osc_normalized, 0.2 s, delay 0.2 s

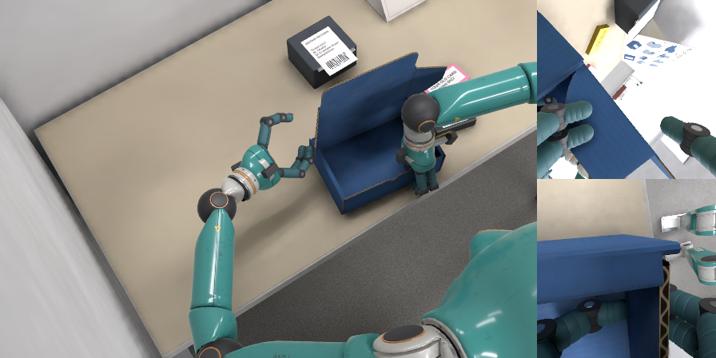R 425 -73 805, -9 2 -100, -99 14 9, 0, tips 0 -7 127, 12 8 129, -12 9 129. L 572 119 974, 31 -94 -17, 62 6 78, 60, tips 0 39 138, 12 -38 139, -12 -37 139. Base. Camera -159 493 2315, 44 -18 -88, -52 -85 -9

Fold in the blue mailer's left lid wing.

[0.000, 0.000, 0.000, 0.000, 0.000, 0.000, 1.00, 0.000, 0.000, 0.000, 0.000, 0.000, 0.000, 0.000, 0.000, 0.000, -0.007, -0.066, -0.024, -0.044, 0.218, -0.107, 0.04, 0.000, 0.000, 0.000, 0.000, 0.000, 0.000, 0.000, 0.000, 0.000, 0.000, 0.000, 0.000]
